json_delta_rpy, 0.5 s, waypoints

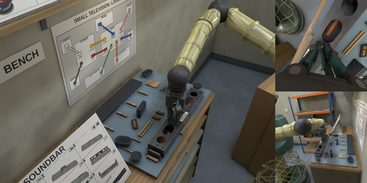R 625 -103 88, -1 0 -100, 99 -10 -1, 15. Base. Camera 631 727 897, 15 -77 -62, -98 -18 -1

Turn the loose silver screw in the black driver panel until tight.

{"arm": {"position": {"x": 10.7, "y": 4.6, "z": -0.1}, "rotation": {"roll": 0.3, "pitch": -0.1, "yaw": 58.3}}}
